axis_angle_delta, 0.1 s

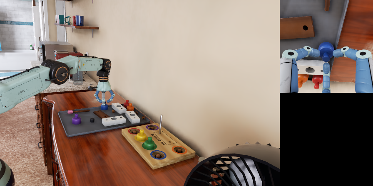R 514 492 1001, 5 2 -100, 21 98 3, 36, tips 0 -26 133, 22 13 133, -22 13 132. Base. Camera 343 -771 1480, 29 91 -30, 96 -28 6

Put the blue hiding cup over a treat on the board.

position: 0.0 -0.1 -0.4; rotation: 0.94 -0.17 -0.28 0.1; gripper: 3.6; thumb: 0.0 0.0 0.0; index: 0.0 0.0 0.0; middle: 0.0 0.0 0.0
base: 0.0 0.0 0.0
